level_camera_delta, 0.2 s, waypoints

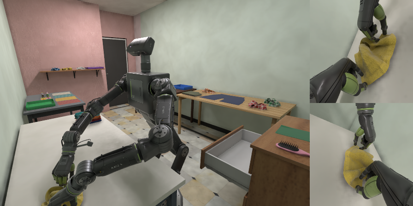R -428 570 600, -1 100 0, -2 0 -100, 10, tips 15 29 124, 15 64 125, 6 44 74, -10 41 66, -21 39 60. L -355 569 444, -2 99 -14, 99 0 -12, 10, tips 15 -29 124, 15 -64 125, 7 -44 74, -10 -40 66, -22 -39 59. Base. Camera 1370, -1 27 96, 100 2 0

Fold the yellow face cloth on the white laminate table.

R499511500500500500501t500500500i500500499m500500500l500500500 L500510500500500500501t500501500i500499500m500500500l500500500 B500500500
